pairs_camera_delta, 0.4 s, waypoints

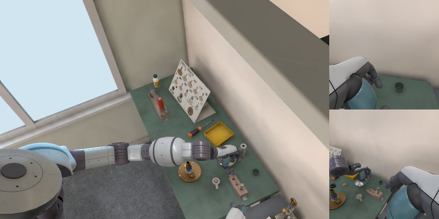R 215 411 1088, -16 30 94, 77 -56 31, 119, tips 21 -14 152, 30 130 154, 6 130 155. L 360 287 1455, 47 77 44, -65 64 -42, 27, tips 24 -26 133, 25 -91 135, 9 -54 93. Camera 1438, -15 -63 -77

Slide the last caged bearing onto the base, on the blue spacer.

R: position x=+0 y=+0 z=+0 rotation rx=+0.1 ry=+0.0 rz=+0.0 thumb thumb_x=+0 thumb_y=+0 thumb_z=+0 | L: position x=+104 y=+26 z=+38 rotation rx=-1.8 ry=-8.0 rz=-12.3 grip=+1 thumb thumb_x=+0 thumb_y=+0 thumb_z=+1 index index_x=+0 index_y=+0 index_z=+0 middle middle_x=+0 middle_y=+0 middle_z=+0
